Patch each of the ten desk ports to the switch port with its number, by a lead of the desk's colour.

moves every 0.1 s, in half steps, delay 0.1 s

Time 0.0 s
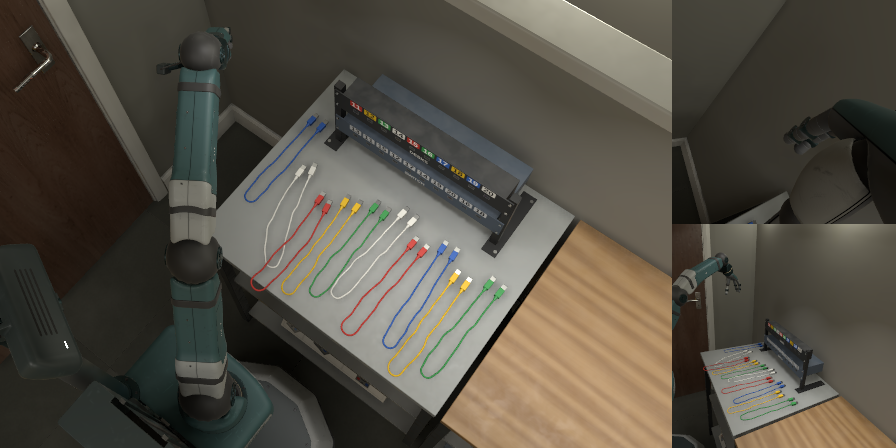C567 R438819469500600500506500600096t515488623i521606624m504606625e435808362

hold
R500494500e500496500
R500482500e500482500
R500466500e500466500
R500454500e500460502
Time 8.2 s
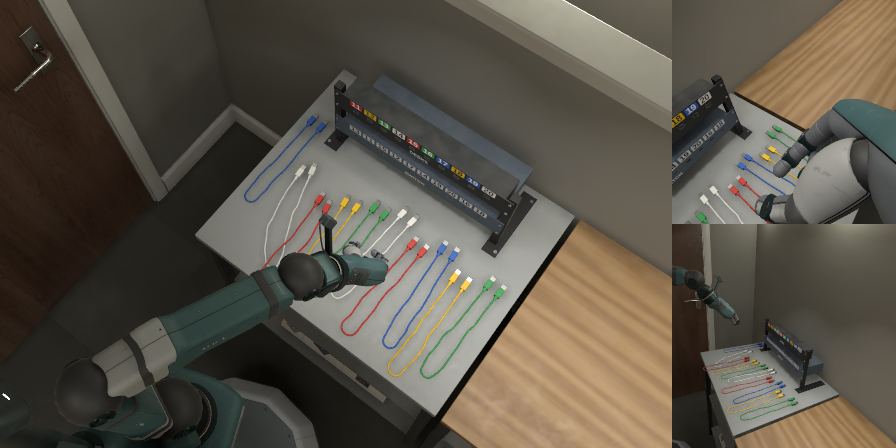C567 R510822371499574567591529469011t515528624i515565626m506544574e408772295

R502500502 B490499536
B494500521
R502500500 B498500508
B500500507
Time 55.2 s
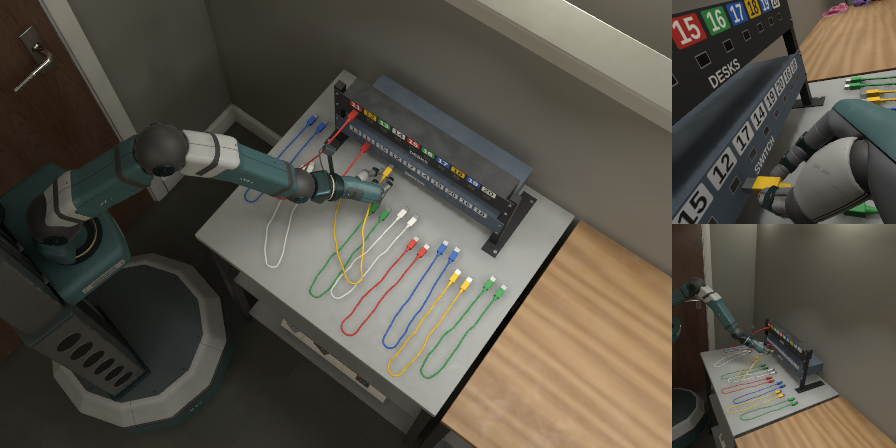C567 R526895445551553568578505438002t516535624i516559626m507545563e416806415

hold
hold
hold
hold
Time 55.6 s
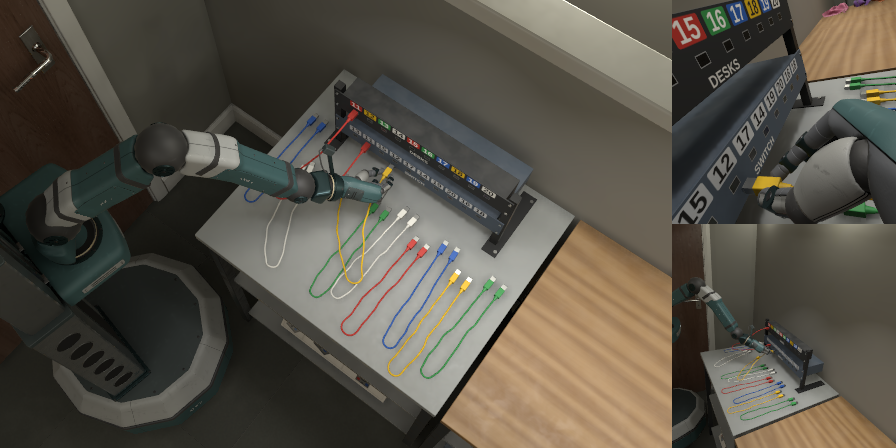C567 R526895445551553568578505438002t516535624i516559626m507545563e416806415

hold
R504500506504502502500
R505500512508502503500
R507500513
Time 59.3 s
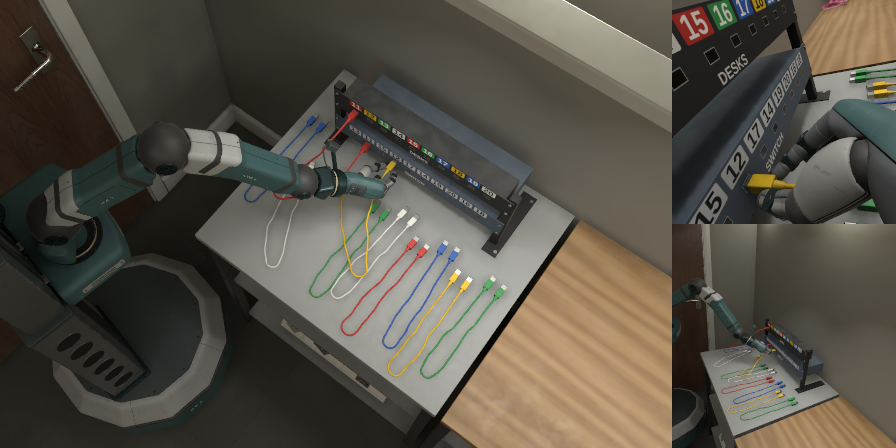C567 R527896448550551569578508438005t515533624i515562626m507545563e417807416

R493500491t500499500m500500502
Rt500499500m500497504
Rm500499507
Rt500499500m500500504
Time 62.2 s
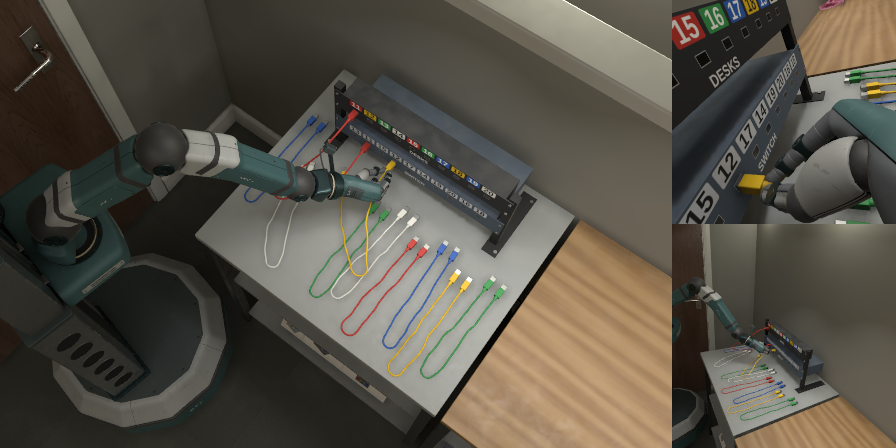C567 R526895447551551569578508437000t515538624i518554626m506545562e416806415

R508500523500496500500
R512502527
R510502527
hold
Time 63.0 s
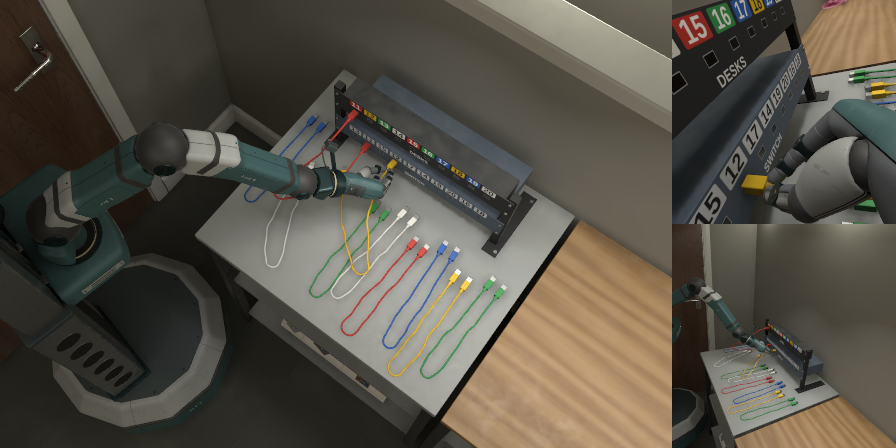C567 R527895448550551570578508438000t513539623i517555626m506545564e416806416

R498504498500500500500t502490501i498509500m500499509
R496498496t502489501i498509500
R493492487500502500500t500493501i498507500m500499503
R490484479t500498500i500503500m500500502
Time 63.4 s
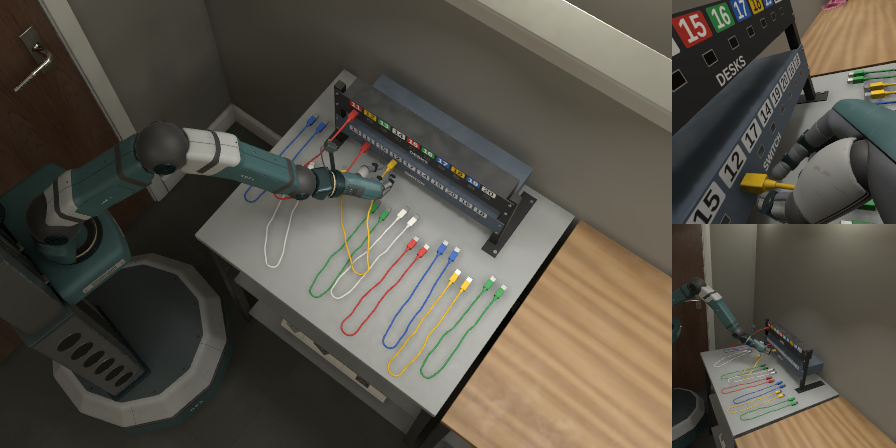C567 R526895447551551569578508437010t515529624i515564625m506543573e416805415

R484476475500504500500i500501500
R474468468496502504500i500499500
R469462463491502507500
R471464464491500507500
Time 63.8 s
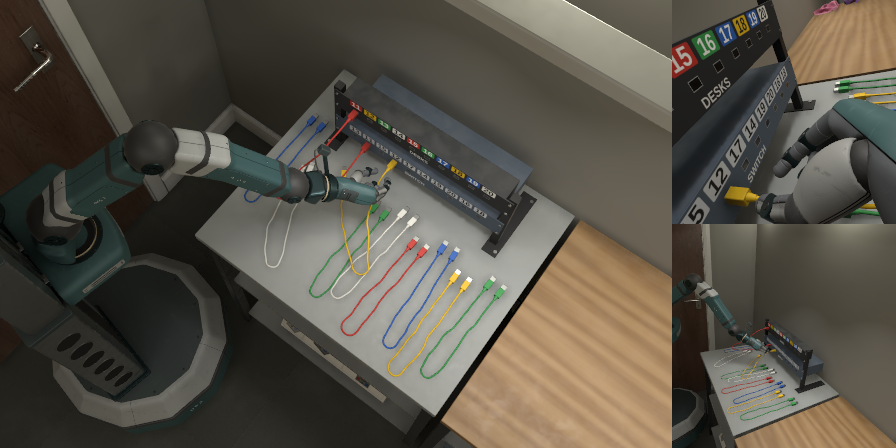C567 R521888440551554567576508435010t515529624i515564625m506544574e410798412

R474472474491500507500
R481482481493500508500
R487486485494500506500
R495492492
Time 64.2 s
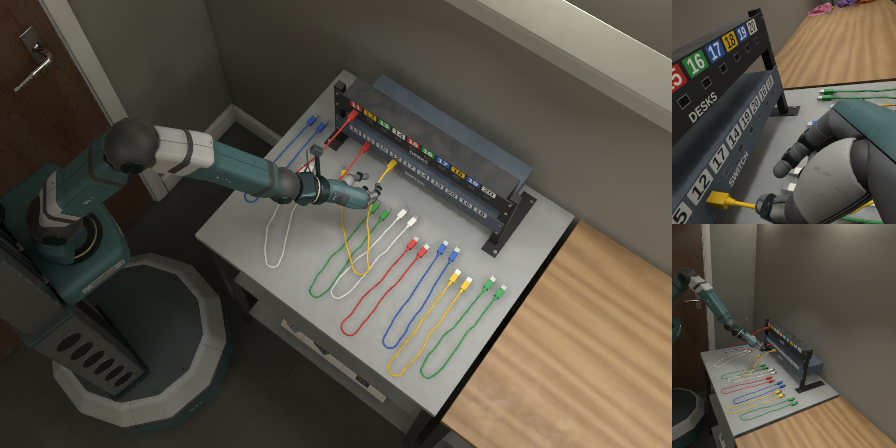C567 R517884435548560564576508435010t515529624i515564625m506544574e405793410

hold
hold
R500500500
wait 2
R495522492500502498500t500504500i500496500
R489546483500502496500
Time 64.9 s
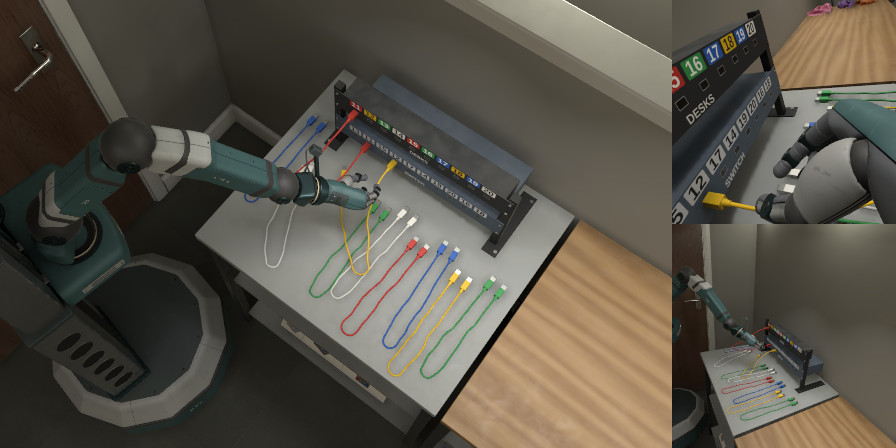C567 R517884434548560564576508435010t515529624i515564625m506544574e405792409

R484572477500504494500t500504500i500495500
R477584480500502494500t500504500i501496500
R463586505501498492500t500499500i500499500
R451576532503494492500t500505498i501494498m500500499
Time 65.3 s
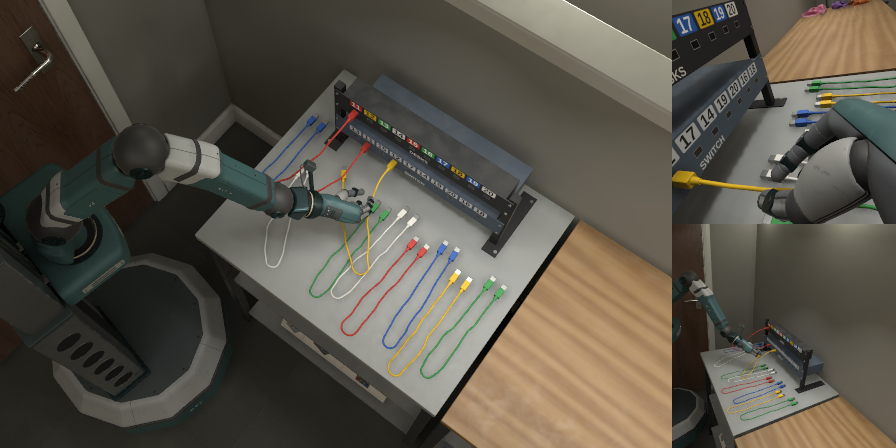C567 R513897431551558563575505434002t515534624i516559625m506544574e410798409

R445558560503488492500t500502500i500499500m500500501
R446542572501486492500t501507498i501493498m500500499
R455528569500486494500t501513496i502487495m500500497
R464522555502488496500t502519492i504481491
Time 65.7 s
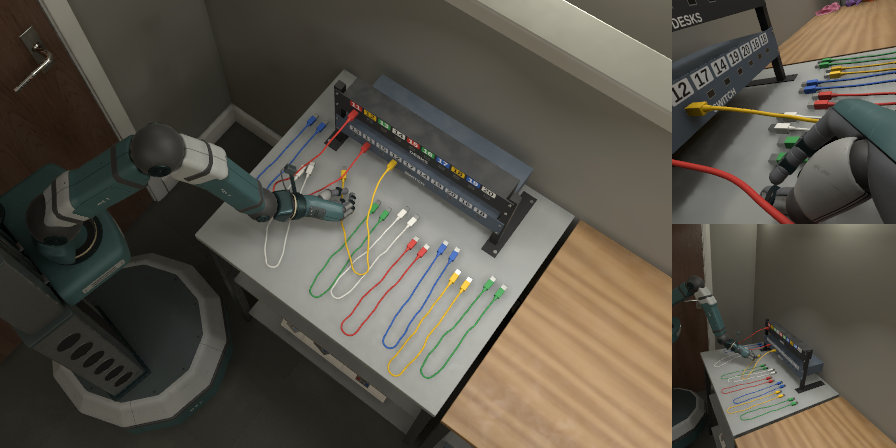C567 R503910441550555567580501439000t516537623i516555625m506544574e415804414

R475514540502492496500t500497501i500503501m500500501
R482510529500494498500t501504499i501496499m500499500
R491506517t501512495i502489495m500500497
Rt499496501i499505501m500500502
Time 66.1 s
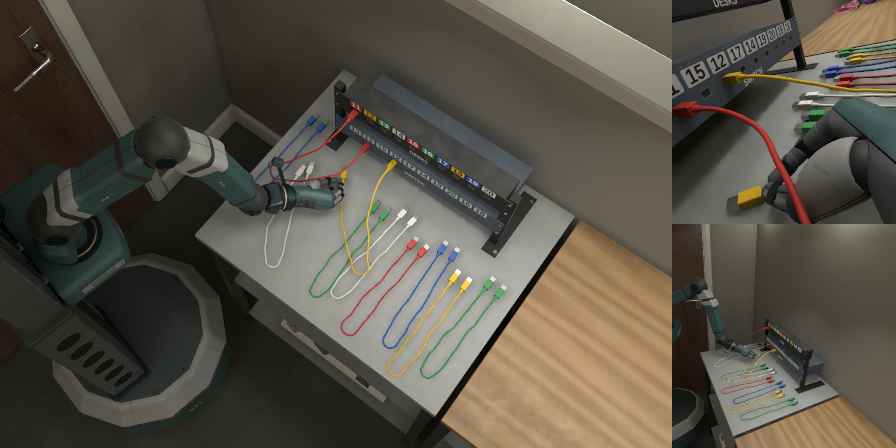C567 R497913450547553570583500445000t516540623i517552624m506543573e416807419

Rt500495502i499506502m500500502
Rt500496502
Rm500500501
hold
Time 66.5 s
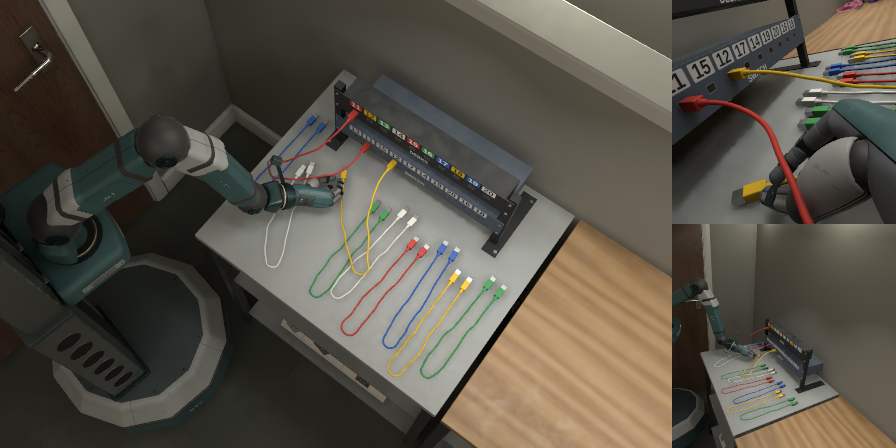C567 R497914451547553571584500445000t515536624i516557625m506543573e416807420

hold
hold
Rt500491500i499509500
R500500502500500500500
R509502509t500493500
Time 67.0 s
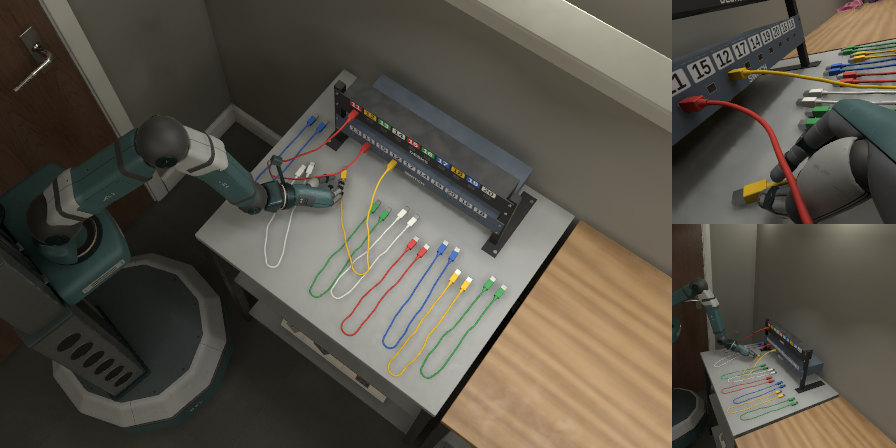C567 R497914451547553571584500445005t515532624i516561625m506543574e416807420

R521504518500498500500
R523510518
R517516513
R509518509
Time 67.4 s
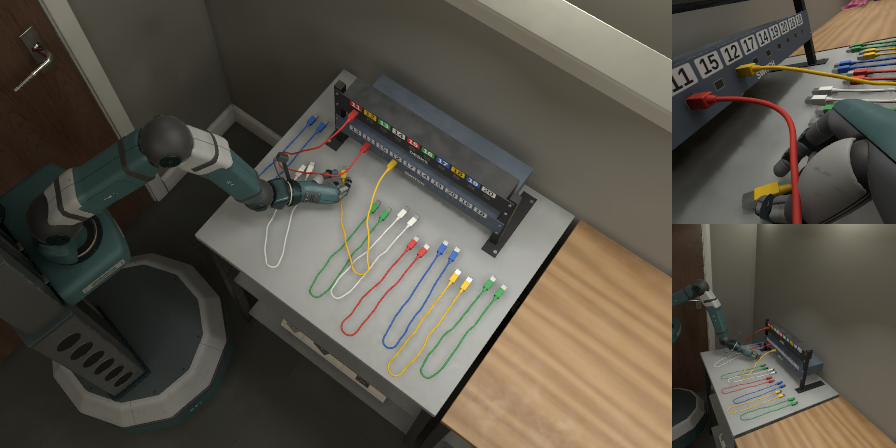C567 R500915454546553571584500446012t515528624i515566625m506543574e417809421

R504516504500500500500
hold
R500504500
hold
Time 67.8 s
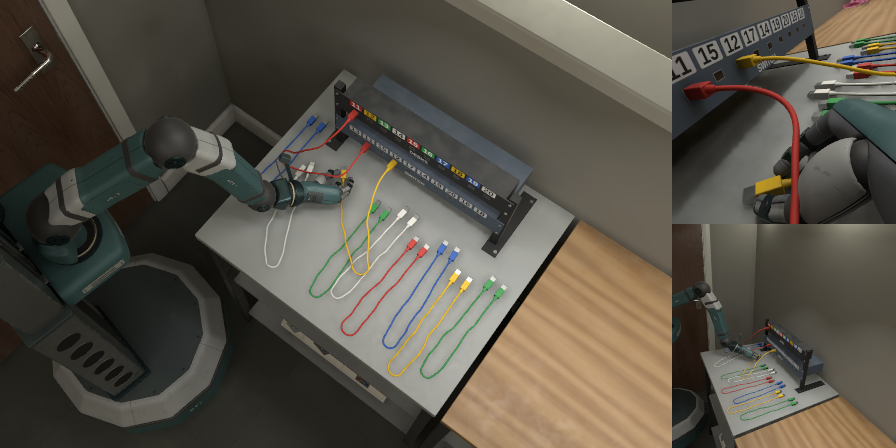C567 R501917455546553572584500446012t516528624i515566625m506543574e419812422

Rt498500500
hold
R500504500500500502500
Rt498505500i500496500
hold
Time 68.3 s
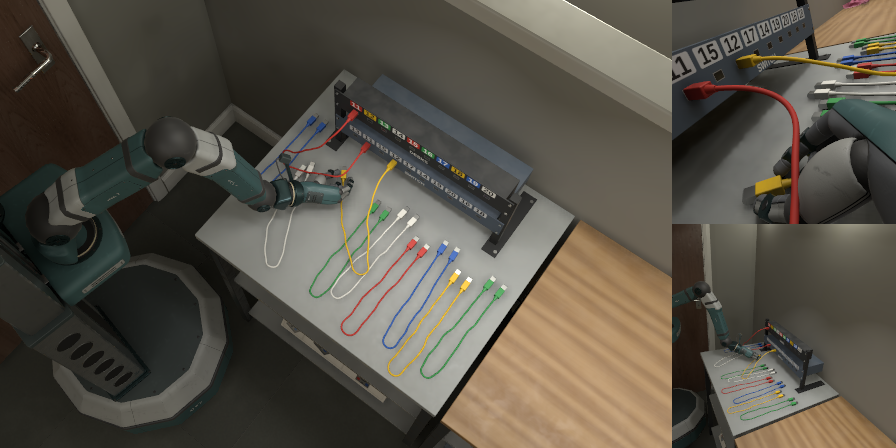C567 R501917455546553572584500446012t516528624i516566625m506543574e419812422

Rt499505500i500495500
R498504500t499505500i500495500
Rt498505500i500494500
Rt499502499i500497499
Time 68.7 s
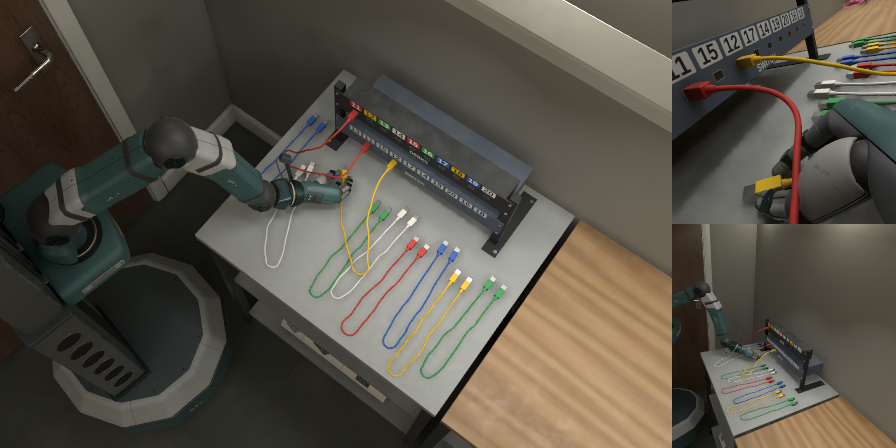C567 R501917455546553572584500446006t517532625i516562626m506543574e419812422

Rt499509497i501490497m500500499
Rt500517494i502483494m500500497
Rt500521493i503479493
Rm500500497
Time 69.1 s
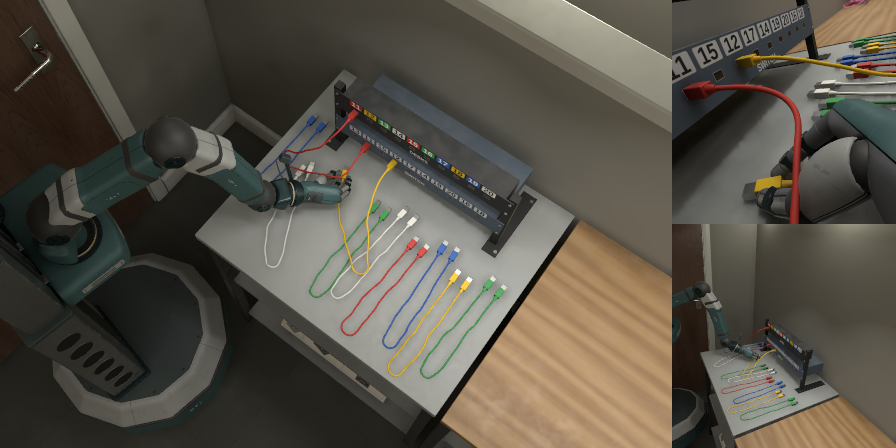C567 R501917455546553572584500446002t516535624i516559625m506544572e419812422

Rm500500497
Rm500500497
Rt501520493m500500497
R500502500
R501492492500502500500i504480492m500500497
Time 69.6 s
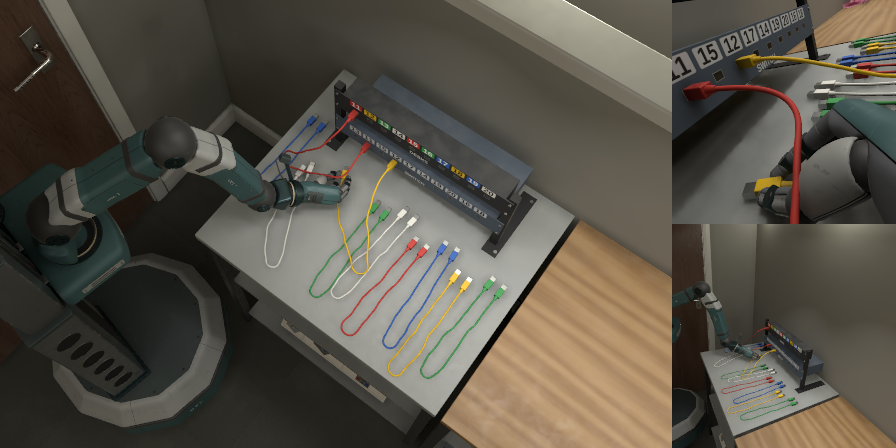C567 R501917455546553572584500446001t516535625i516559626m506544568e419811422

R499478482500504500500
R503464464502508500500t500518494i502483493m500500497
R506456450502510500500t500512497i499488496m500500497
R510440453504510500500t500510497i499490497m500501498
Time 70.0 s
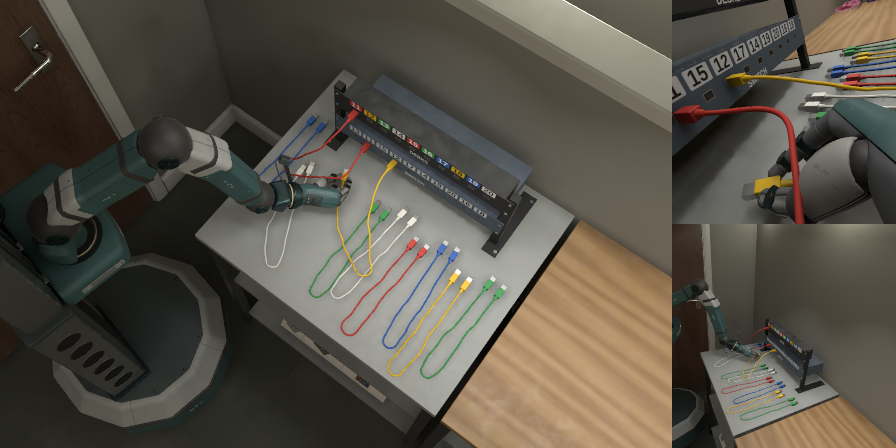C567 R502911448549552570582501443002t515534625i516558626m507544564e416806418

R513420463504508500500
R513406485504506500500t501512497m500501499
R514402501504502500500
R515402511504500498500
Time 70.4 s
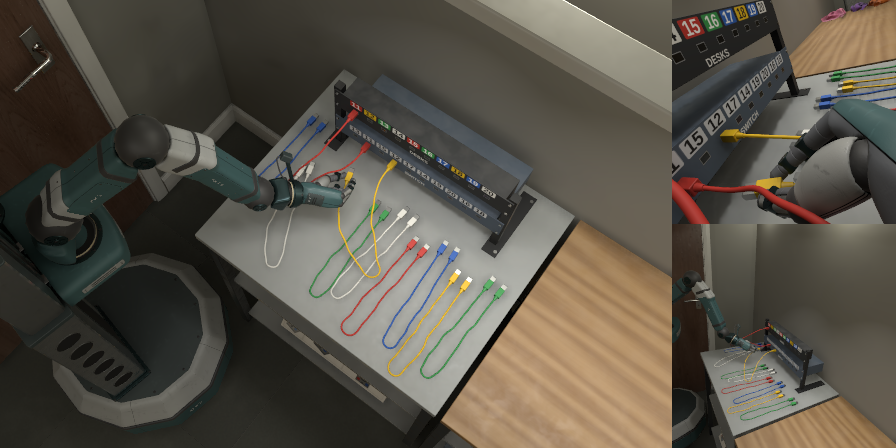C567 R504892444552550570579503439003t515534625i516559626m507545563e406795414

R517400515504500498500
R516404523504498500500
R518410531504498500500
R517438539504496498500
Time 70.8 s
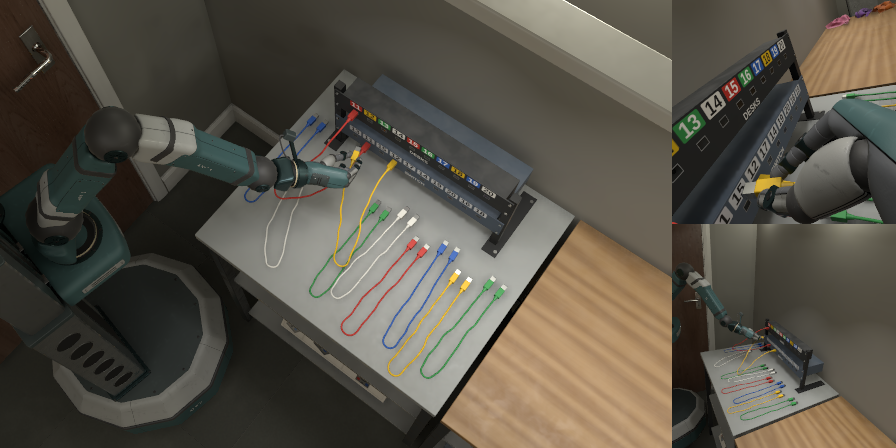C567 R508872449551547572580504440003t515534625i516559626m507545562e397787413

R519468544502494498500t501513496i502488496
R519490540t501515495i503486495
R516498529500496500500t500512496i502489496
R509500515
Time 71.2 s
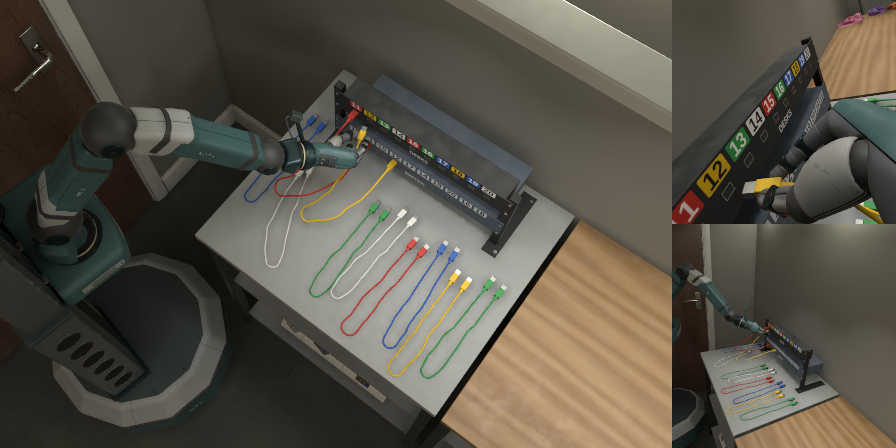C567 R511868456549546574582504443002t516534625i516559626m507545562e397787415

R504500504
hold
hold
hold
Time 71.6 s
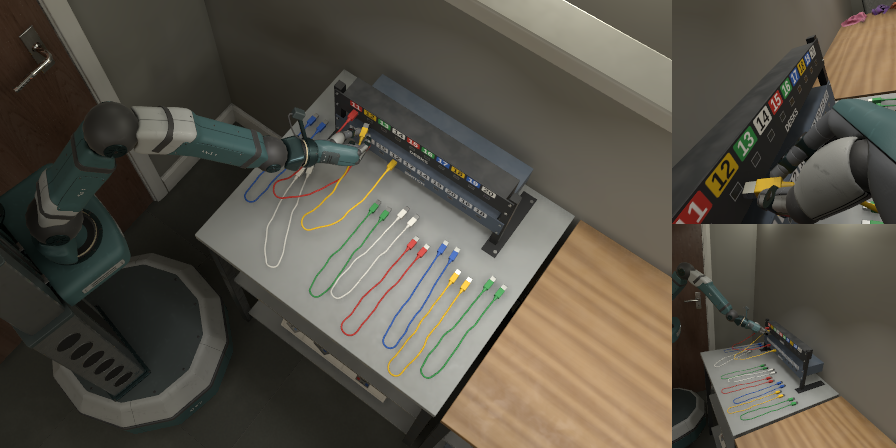C567 R512868457549546574582504443003t515534625i516559626m507545562e398788415

hold
hold
hold
hold
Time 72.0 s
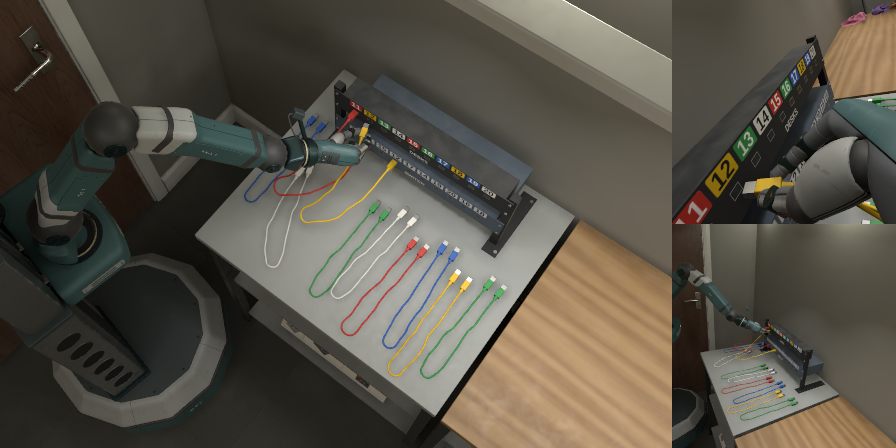C567 R512868457549546574582504443003t515534625i516559626m507545562e398788415

hold
hold
hold
hold
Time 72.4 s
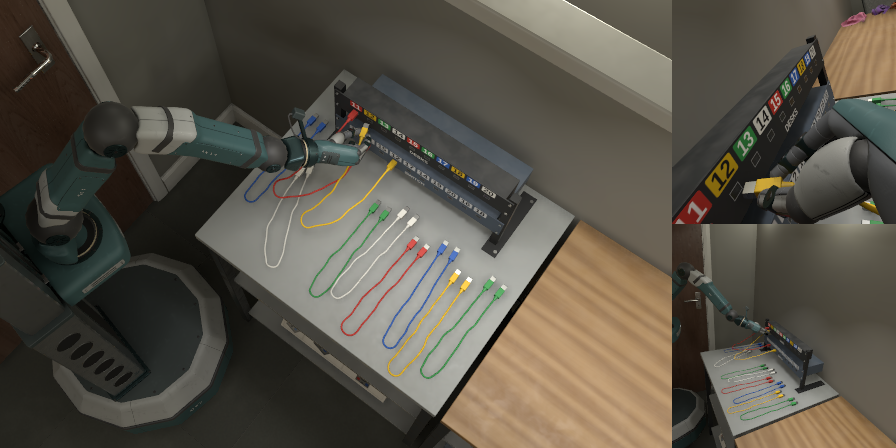C567 R512868457549546574582504443003t515534625i516559626m507545562e398788415

hold
hold
hold
hold
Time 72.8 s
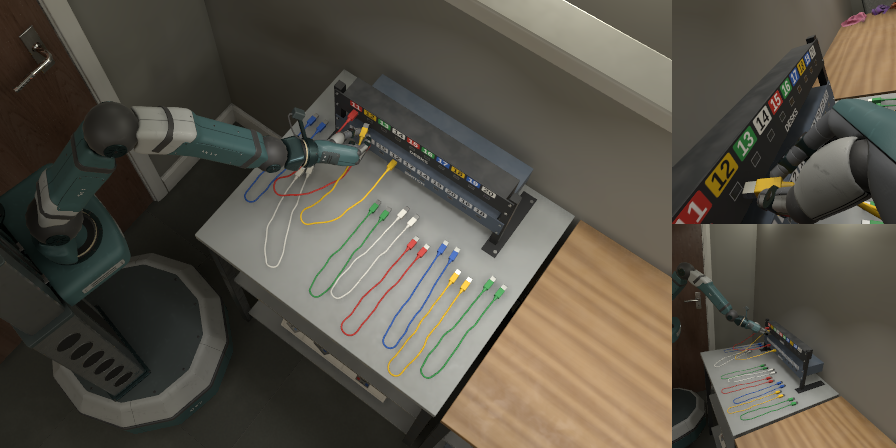C567 R512868457549546574582504443003t515534625i516559626m507545562e398788415

hold
hold
hold
hold
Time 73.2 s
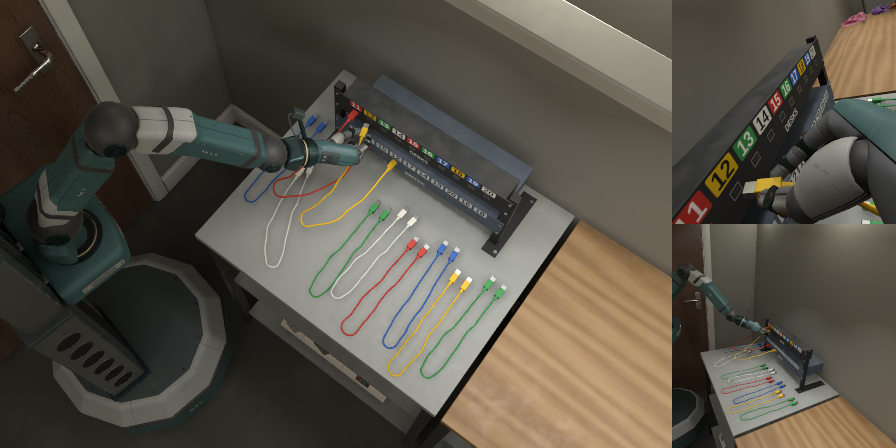C567 R512868457549546574582504443003t515534625i516559626m507545562e398788415

hold
hold
R500500502
R502500502500500502500
R504500504498500506500
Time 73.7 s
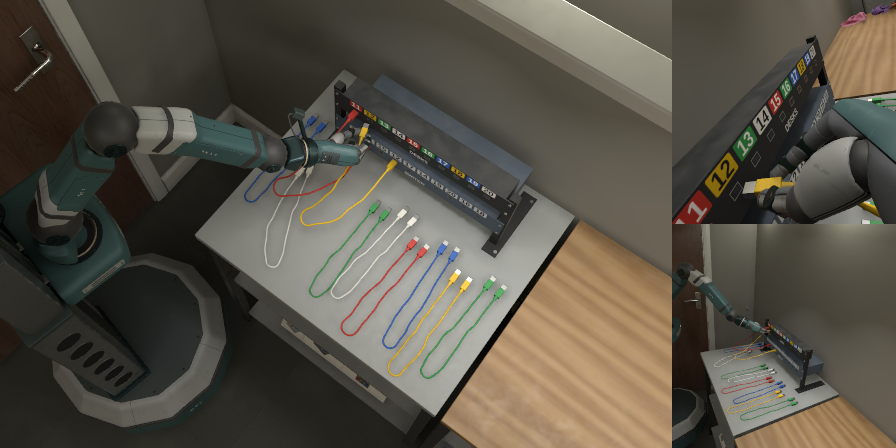C567 R512868457549546574582504443003t515534625i516559626m507545562e398788415

R504500504498498506500
R504498506498498506500
hold
R502500504498500504500
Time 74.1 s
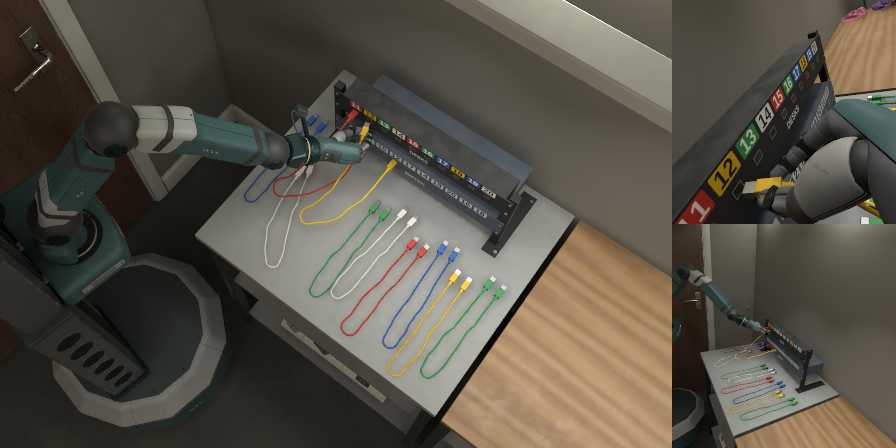C567 R513868458546549574582507444003t515534625i516559626m507545562e398788416

R504500504
R506500506
R506498504500500500500t501512497
R506500502
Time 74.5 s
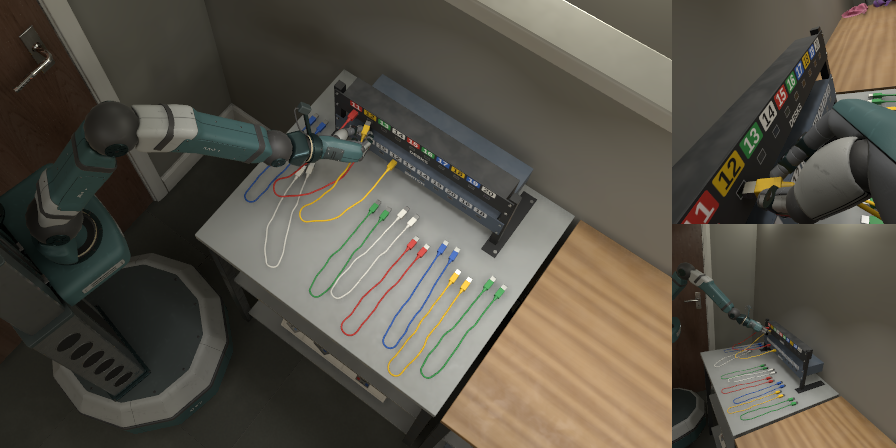C567 R514868459545551573582508444003t515534625i516559626m507545562e398788416

R506500502
R506500504
R506500506t502514496
R505502508500498500500t503516495i502487496
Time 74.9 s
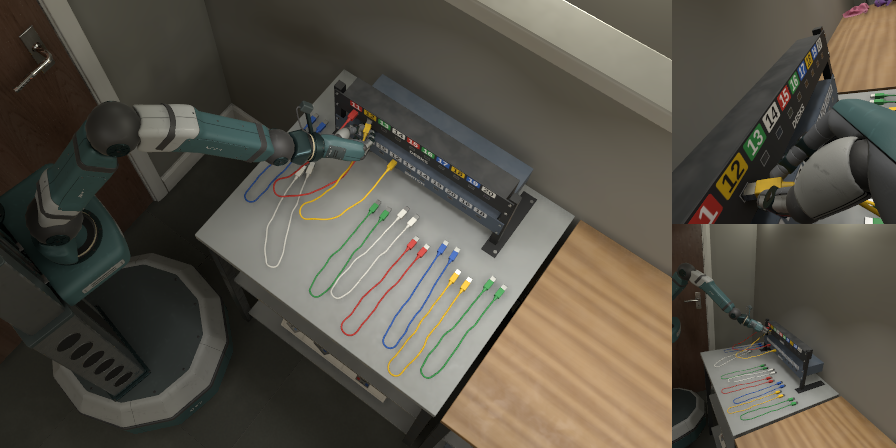C567 R514868460545551574583508444003t515534625i516558626m507545562e399789416

Rt503517494i502485495
Rt504519493i503483494
Rt504520493i503481493
R504502502t505521493i504479492
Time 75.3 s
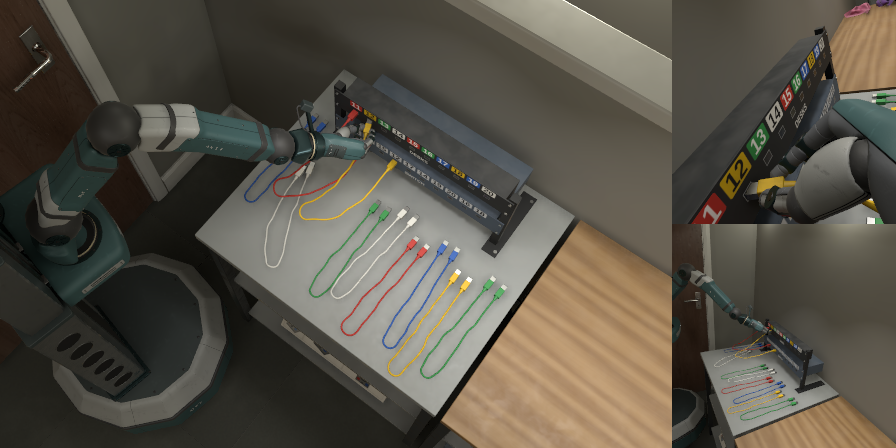C567 R515868460545551574583508444002t514535625i516559626m507545562e399789416

hold
R502500504
R497498508
R495498510
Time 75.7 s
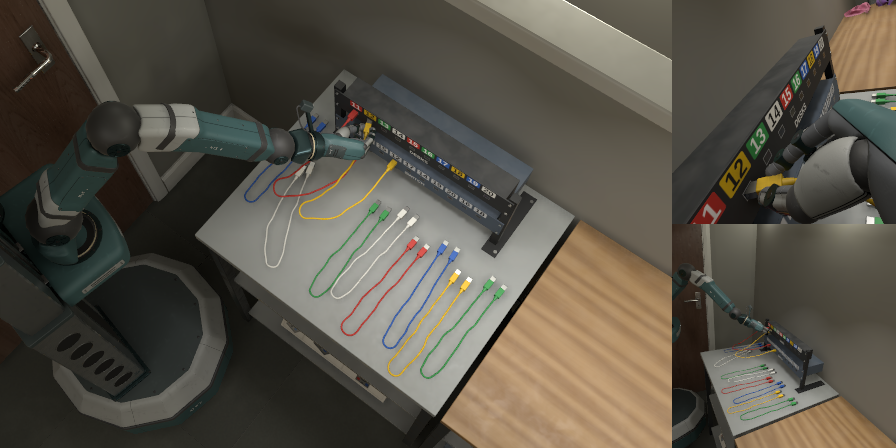C567 R514868460545551574583508445000t516537625i521559627m507545562e398789416

R495500514500498498500
R495500514
R495500516
R497500516498498500500t504517493i498477490
